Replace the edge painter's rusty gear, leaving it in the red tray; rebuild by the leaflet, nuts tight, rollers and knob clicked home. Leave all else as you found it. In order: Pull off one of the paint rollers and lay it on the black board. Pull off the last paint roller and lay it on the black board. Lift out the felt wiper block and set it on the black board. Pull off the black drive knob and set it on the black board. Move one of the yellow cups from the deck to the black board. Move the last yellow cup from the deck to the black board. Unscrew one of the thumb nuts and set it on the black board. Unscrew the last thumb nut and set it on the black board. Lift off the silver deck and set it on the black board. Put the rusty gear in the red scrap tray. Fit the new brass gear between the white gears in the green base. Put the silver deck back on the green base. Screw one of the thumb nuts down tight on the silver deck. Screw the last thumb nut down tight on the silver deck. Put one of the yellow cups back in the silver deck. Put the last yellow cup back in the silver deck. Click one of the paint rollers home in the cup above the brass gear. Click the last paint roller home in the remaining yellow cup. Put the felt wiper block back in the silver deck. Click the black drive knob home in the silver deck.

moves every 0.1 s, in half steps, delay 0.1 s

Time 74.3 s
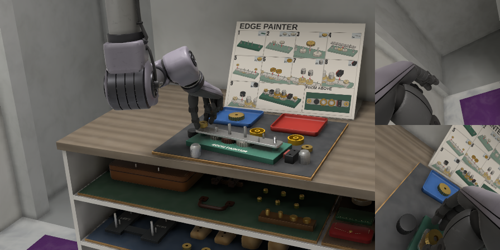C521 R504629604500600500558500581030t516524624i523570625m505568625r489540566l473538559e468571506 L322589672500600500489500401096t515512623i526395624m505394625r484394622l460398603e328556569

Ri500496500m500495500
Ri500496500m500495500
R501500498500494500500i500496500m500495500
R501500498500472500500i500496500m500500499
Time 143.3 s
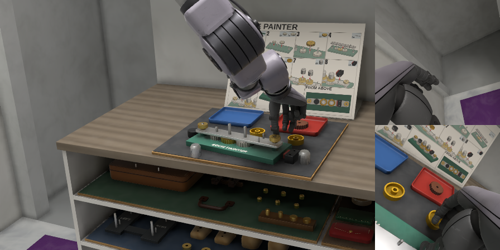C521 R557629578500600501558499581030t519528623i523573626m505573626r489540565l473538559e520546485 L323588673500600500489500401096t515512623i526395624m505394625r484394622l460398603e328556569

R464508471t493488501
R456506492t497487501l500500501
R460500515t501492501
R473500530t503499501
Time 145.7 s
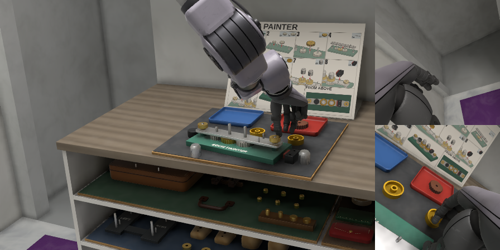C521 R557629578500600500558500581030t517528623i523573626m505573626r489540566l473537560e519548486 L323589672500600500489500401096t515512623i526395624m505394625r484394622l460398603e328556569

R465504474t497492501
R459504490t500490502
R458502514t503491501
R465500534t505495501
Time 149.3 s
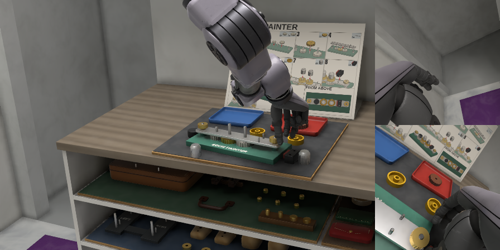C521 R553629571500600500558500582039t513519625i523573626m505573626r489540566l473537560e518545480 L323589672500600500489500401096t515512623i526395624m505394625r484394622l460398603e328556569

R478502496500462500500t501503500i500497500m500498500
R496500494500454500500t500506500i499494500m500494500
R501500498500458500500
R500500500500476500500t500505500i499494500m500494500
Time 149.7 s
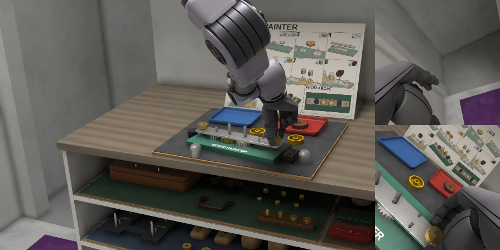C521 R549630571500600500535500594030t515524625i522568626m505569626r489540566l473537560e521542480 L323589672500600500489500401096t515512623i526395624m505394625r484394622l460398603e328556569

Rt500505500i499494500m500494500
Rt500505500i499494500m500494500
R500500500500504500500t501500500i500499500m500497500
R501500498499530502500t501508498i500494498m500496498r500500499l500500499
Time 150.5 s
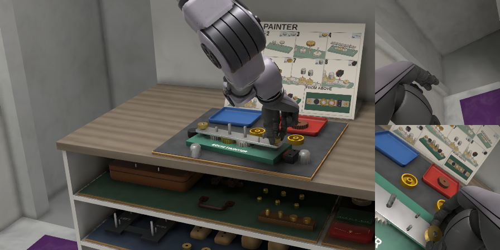C521 R549630571500600500561501579019t514529624i522564626m505562625r489540563l473537557e516547480 L322589672500600500489500401096t515512623i526395624m505394625r484394622l460398603e328556569

R500500500498612499500l500500498
R500500500498616499500t504519494r500500497l500500498
R502500501498614499500
R500500500498614499500t508519494r500501497l500501498
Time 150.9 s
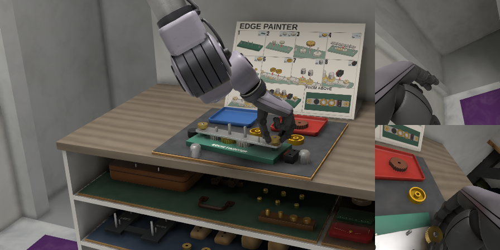C521 R549630571499600501599501512019t511529624i522563625m505563625r489540560l473538555e502560491 L322589672500600500489500401096t515512623i526395624m505394625r484394622l460398603e328556569

R500500500496612499500
R499502497496610500500
R497500497497604501500i499491497r500501499l500501498
R499500502497588501500
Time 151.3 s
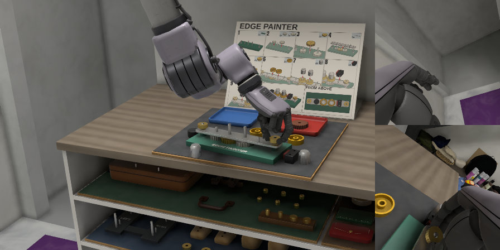C521 R549630571500600501572500431018t511529624i522563625m505562624r488541557l473538553e499565516 L322589672500600500489500401096t515512623i526395624m505394625r484394622l460398603e328556569

R501500503497564501500t510520494i499489496m500493497r500501499l500501499
R501500503498534499500
R507498505t512518495i499487496m500497500r500501499l500501500
R509498505500504500500
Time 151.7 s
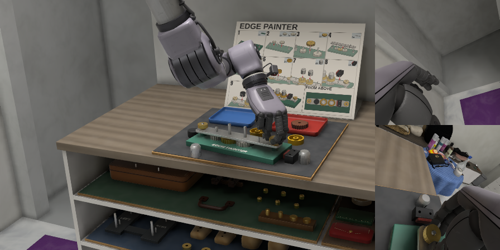C521 R548630570500600499542500409015t510531623i522564625m505558623r488542556l472540551e501564523 L322589672500600500489500401096t515512623i526395624m505394625r484394622l460398603e328556569

hold
hold
Rt510514496i499489497m500498499
R509500504t503505499i500496499m500499500
Rt500499500i500501500m500501500
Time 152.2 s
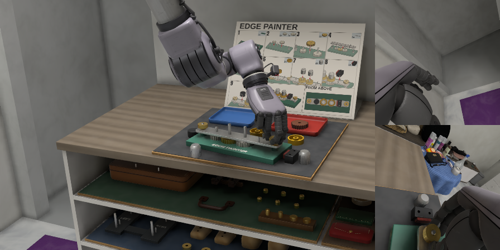C521 R548630570499600499541500409016t511531623i522565626m505559624r488543556l472540551e501564524 L322589672500600500489500401096t515512623i526395624m505394625r484394622l460398603e328556569

hold
R507494505t502500500i500501500m500501500
R505486504t502500500i500501500m500501500
R506474502t501498500i500503500m500503500
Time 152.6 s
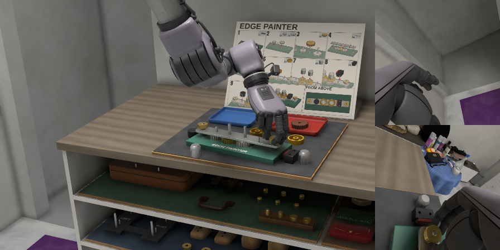C521 R549629571500600499540500409021t510528624i522567626m505562625r488543556l472540551e502564523 L322589672500600500489500401096t515512623i526395624m505394625r484394622l460398603e328556569

R507470505501496498500t501500500i500501500m500501499r500500501
R513474516500476500500t501496500i500504500m500505499r500499502l500499501
R523484530500452500500t502493501i501506500m500510501r500499505l500499504
R538494547500426500500t503490501i501509500m500512501r500499505l501498505
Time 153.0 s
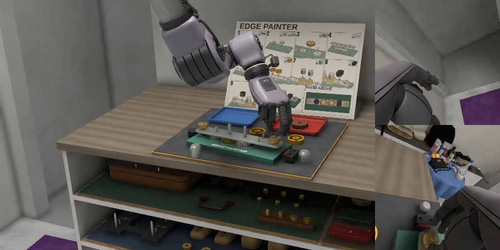C521 R552624574500600500555500416030t512524624i523571626m505568624r488542558l472539553e503564522 L322589672500600500489500401096t515512623i526395624m505394625r484394622l460398603e328556569

R549502557502408501500t503489501i501510500m500512501r500499505l500498505
R553512561502400501500t502493500i501506499m500508500r500499505l500499504
R550518558501400498500i500503500r500498504
R543526551501402498500l500500502
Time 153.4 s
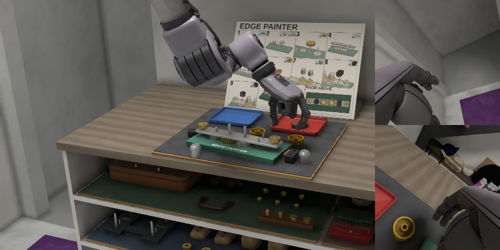C521 R562626586499600499595500469051t515514624i523580625m505580625r489541565l473538558e504563520 L322589672500600500489500401096t515512623i526395624m505394625r484394622l460398603e328556569

R530532538503406499500
R518532520504424500500
R510526508504442500500
R503514503503470499500
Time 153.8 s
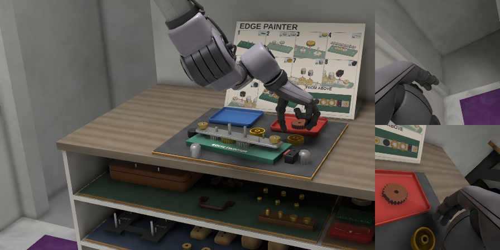C521 R567631591500600499598500520051t515514624i524580626m505580625r489540566l473538559e507562516 L322589672500600500489500401096t515512623i526395624m505394625r484394622l460398603e328556569

hold
hold
hold
R498512499
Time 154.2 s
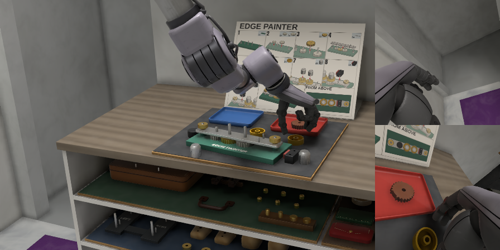C521 R567632591500600500596500528051t515514624i524580626m505580625r489540566l473538560e508561513 L322589672500600500489500401096t515512623i526395624m505394625r484394622l460398603e328556569

R496524500
R496532500
R497530501t500502500i500498499m500499500
R500520500t500505500i499495499m500495500
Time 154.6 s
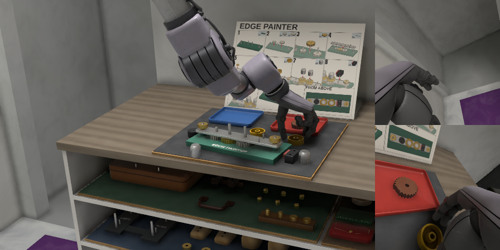C521 R566637591500600500596500528051t515514624i524580626m505580625r489540566l473538560e506562515 L322589672500600500489500401096t515512623i526395624m505394625r484394622l460398603e328556569

R500508500i500495500
Rt500505500i500495500m500495500
Rt500504500i500496500m500495500
R500502500t501500500i500495500
R502502501t501503500i500499500m500499500
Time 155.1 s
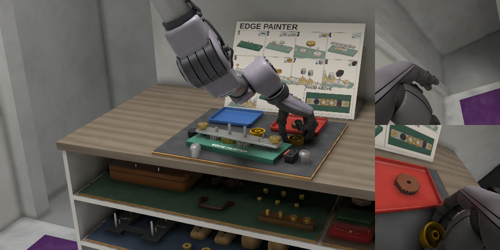C521 R566639591500600500596500528040t515519625i523574625m505574625r489540566l473538560e505563517 L322589672500600500489500401096t515512623i526395624m505394625r484394622l460398603e328556569

Rt501511498i500497499m500497499r500501498l500500498
Rt501519496i500494499m500494498r500500497
Rt500513497i500495499m500495498r500500497l500500497
Rt501513498i500493499m500493498r500500497
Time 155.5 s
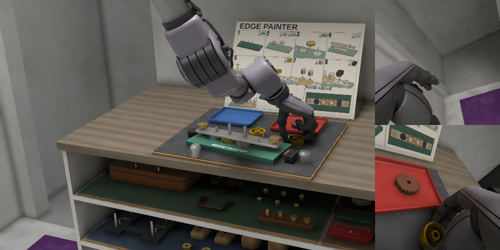C521 R566639591500600500596500528038t515520624i523573625m505573625r489540564l473538558e505563517 L322589672500600500489500401096t515512623i526395624m505394625r484394622l460398603e328556569

Rr500500497l500500498
Rr500500497l500500498
R500498500r500501497l500500498
R500494500
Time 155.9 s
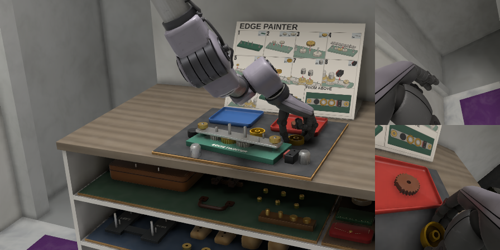C521 R567639591500600500596500528037t515520624i523573625m505573625r489540559l473538555e505563517 L322589672500600500489500401096t515512623i526395624m505394625r484394622l460398603e328556569

R500488500r500501498l500501498
R500482500500498500500
R498470499500492500500
R494458498500482500500r500501499l500501498
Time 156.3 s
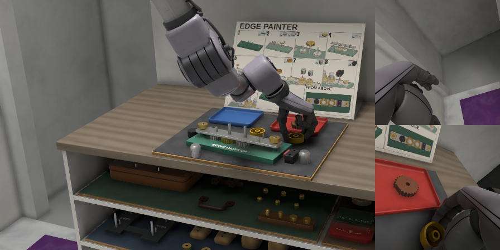C521 R566636592500600500596500529037t515520624i523573625m505573625r488541557l473538553e507562514 L322589672500600500489500401096t515512623i526395624m505394625r484394622l460398603e328556569

R479444494500472500500
R459438490500466500500t501514497r500501499l500501499
R435442485499462502500t501516497i499493499m500492498
R421454482499462502500t501518496i499492499m500491498l500501500
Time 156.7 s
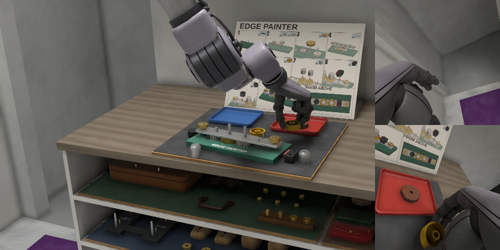C521 R560625590501600500588499547037t515520624i523573625m505573625r488543556l472540551e511558501 L322589672500600500489500401096t515512623i526395624m505394625r484394622l460398603e328556569

R411464481499462502500t502519496i499491499
R409476480501464503500i499491498
R411488481501464503500
R424498481499466502500
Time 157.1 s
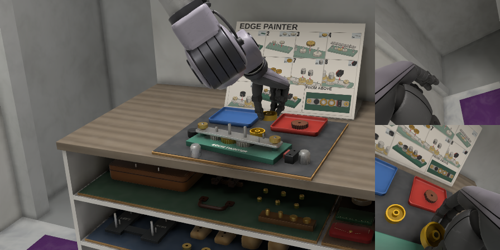C521 R542618586501600500573500569037t514521624i523572625m505573625r488543556l472540551e509556488 L322589672500600500489500401096t515512623i526395624m505394625r484394622l460398603e328556569

R443506486500472500500
R459510490502478501500
R478512496501488503500t502515497i500493499m500492498
R492512499t502513498i500494499m500493498
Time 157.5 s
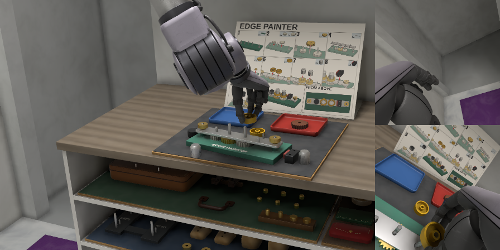C521 R531619584501600500559499581037t514521624i523572625m505573625r488543556l472540551e504556484 L322589672500600500489500401096t515512623i526395624m505394625r484394622l460398603e328556569

hold
R502504501
hold
hold
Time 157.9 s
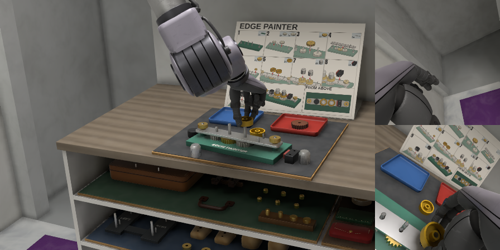C521 R531621584500600500558500581037t515520625i523573625m505573625r488543556l472540551e504557484 L322589672500600500489500401096t515512623i526395624m505394625r484394622l460398603e328556569

R498502499
R498508499
R498510499
R500508500
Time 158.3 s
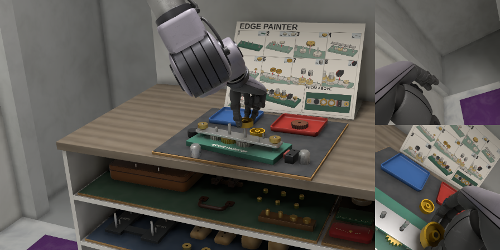C521 R531622584500600500558500581037t515520625i523573625m505573625r488543556l472540551e503557485 L322589672500600500489500401096t515512623i526395624m505394625r484394622l460398603e328556569

R500508500
R500508500
R500506500
hold
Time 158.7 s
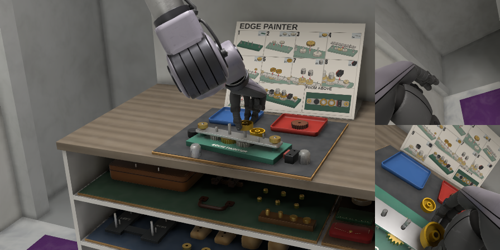C521 R531623584500600500558500581037t515520625i523573625m505573625r488543556l472540551e502558485 L322589672500600500489500401096t515512623i526395624m505394625r484394622l460398603e328556569

hold
hold
R500506500
R500512500
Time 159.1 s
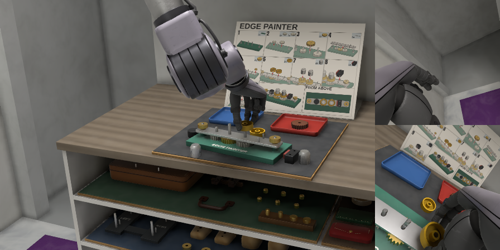C521 R531624584500600500558500581037t515520625i523573625m505573625r488543556l472540551e502558485 L322589672500600500489500401096t515512623i526395624m505394625r484394622l460398603e328556569

R500518500
R500522500
R500520500
R500518500t500510498i500496499m500495499
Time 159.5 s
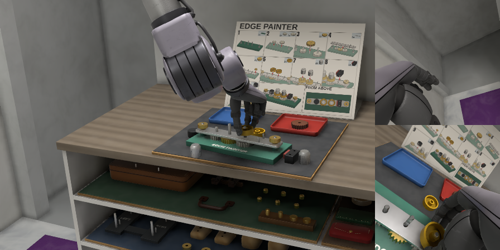C521 R531628584500600500558500581037t515520625i523573625m505573625r488543556l472540551e500559486 L322589672500600500489500401096t515512623i526395624m505394625r484394622l460398603e328556569

R500514500t500503500i500499500m500498500
R500510500t500499500i500501500m500501500
hold
R500500500i500501500m500501500
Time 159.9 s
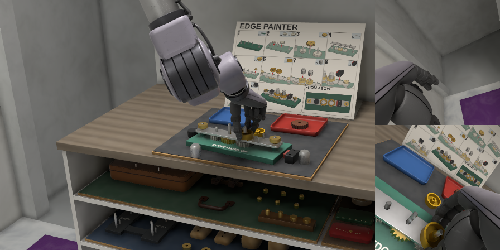C521 R531630584500600500558500581041t515518625i523574625m505574625r488543556l472540551e498560487 L322589672500600500489500401096t515512623i526395624m505394625r484394622l460398603e328556569

R500490500t500499500i500501500m500501500
R500478500t500497500i500503500m500503500
R500464500t500493500i501506500m500506500r500499503l500499502
R501456503t500499500i500501500m500501500r500498506l500499504
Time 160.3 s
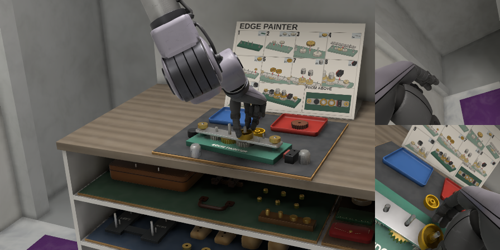C521 R531627584500600500558500581045t515517625i523576625m505577625r488543556l472540551e499559486 L322589672500600500489500401096t515512623i526395624m505394625r484394622l460398603e328556569

R510464523t500498500i500503500m500503500r500498506l500499504
R521478547r500499506l500499505
R529494569m500502500
R532506577r500500503l500499503
